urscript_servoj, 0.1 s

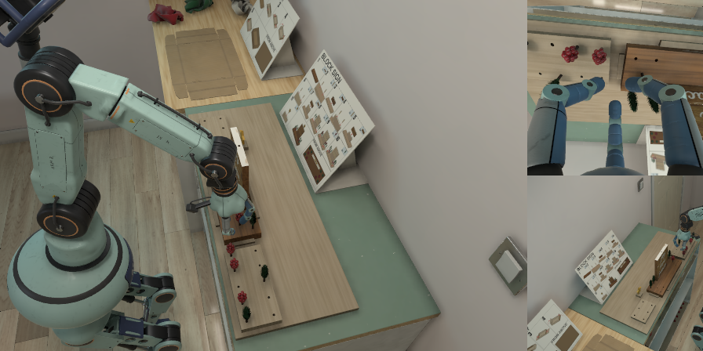R joints 17 -2 120 7 48 -86, 358 -101 149, 10 1 -99, 42 90 5, 30, tips 0 -24 146, 20 12 146, -20 11 146. Torso joints 227. Base. Camera 257 -720 1033, 18 64 -74, 97 -25 2
servoj([0.2993, -0.0403, 2.0944, 0.1156, 0.8323, -1.4974])
rq_move(200)
set_thumb([0.000, -0.024, 0.146])
set_index([0.020, 0.012, 0.146])
set_middle([-0.020, 0.011, 0.146])
set_torso([0.227])
set_base([0.000, 0.000, 0.0000])

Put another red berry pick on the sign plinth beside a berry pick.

servoj([0.4488, -0.0013, 2.1054, 0.1719, 0.7943, -1.7558])
rq_move(197)
set_thumb([0.000, -0.024, 0.147])
set_index([0.021, 0.012, 0.146])
set_middle([-0.021, 0.013, 0.147])
